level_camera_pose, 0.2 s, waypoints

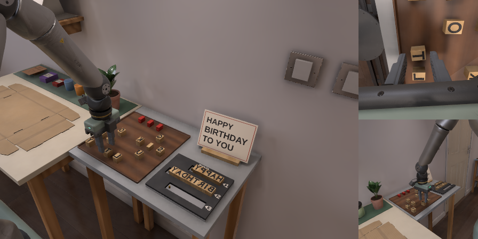R -237 596 729, 0 100 0, 53 0 85, 38. Base. Camera 645, 1 56 83, 100 -2 0
R441649432500600500553500585038 B500500500

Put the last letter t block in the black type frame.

R441652432500600500552500585038
